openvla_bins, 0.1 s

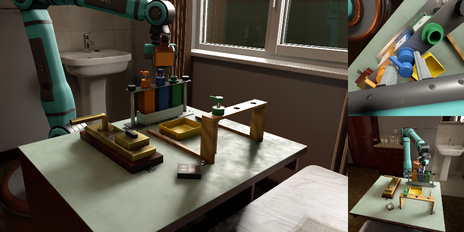R -49 -135 1089, -1 95 33, 98 -5 17, 32. Camera 386, 1 -95 -33

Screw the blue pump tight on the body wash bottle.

128 128 128 128 128 128 99
